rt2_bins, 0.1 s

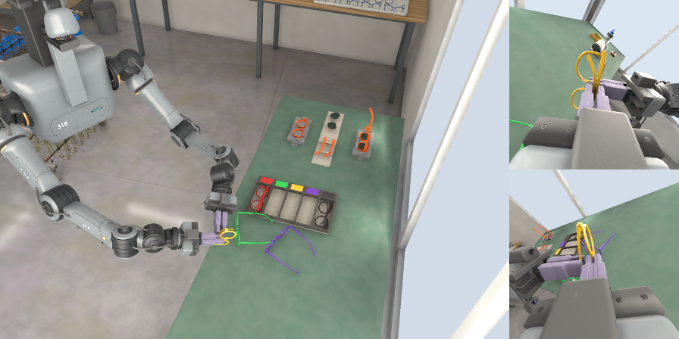R 750 66 158, 51 81 -30, 74 -59 -32, 4. L 730 86 167, 67 -68 -29, -56 -73 39, 9. Base. Camera 1397 -456 1262, -50 52 -69, 71 70 2

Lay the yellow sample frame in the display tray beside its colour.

0 128 128 129 128 128 128 204 128 128 128 128 128 128 239 128 128 128
